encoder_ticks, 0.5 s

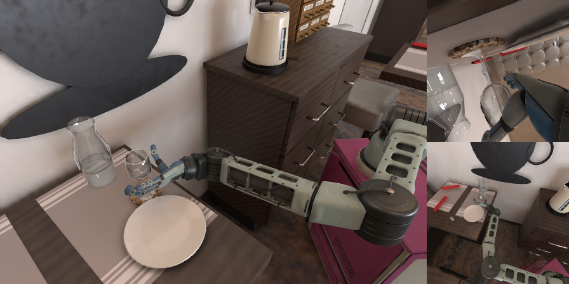R joints -53 85 -83 91 14 -61 -43, 1132 102 111, 86 -24 45, 37 90 -22, 81, tips 12 -30 90, 18 110 90, 3 109 92, -11 107 91, -26 104 71. Camera 975 587 585, -6 -77 -64, -100 7 1
1447,3014,1099,3084,2207,1350,1561,81,12,-30,90,18,110,90,3,109,92,-11,107,91,-26,104,71

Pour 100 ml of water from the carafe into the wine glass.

1419,3004,1095,3123,2197,1340,1565,81,13,-18,99,18,94,101,3,99,100,-11,96,99,-24,96,80
